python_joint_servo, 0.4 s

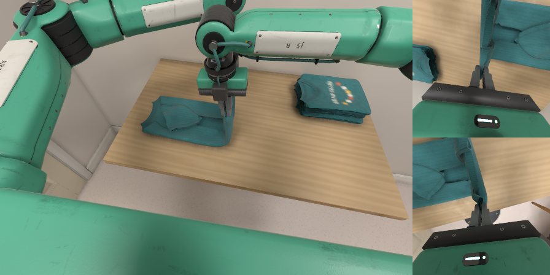R joints 99 13 -93 103 -82 97 -86, 484 12 173, -1 -17 -98, -7 -98 17, 4. L joints 94 19 -89 81 99 -84 -122, 643 7 176, -2 -18 -98, 7 98 -18, 7. Torso joints 560. Base. Camera 127 11 559, 56 9 -82, 15 -99 0
right.servo_j([1.722, 0.230, -1.628, 1.804, -1.426, 1.688, -1.503])
right.gripper.move(0.004)
left.servo_j([1.637, 0.333, -1.555, 1.421, 1.724, -1.466, -2.130])
left.gripper.move(0.007)
torso.move(0.560)
base.move(0.000, 0.000, 0.000)

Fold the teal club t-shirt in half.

right.servo_j([1.751, 0.133, -1.620, 1.711, -1.390, 1.745, -1.499])
right.gripper.move(0.006)
left.servo_j([1.636, 0.413, -1.513, 1.458, 1.748, -1.468, -2.170])
left.gripper.move(0.006)
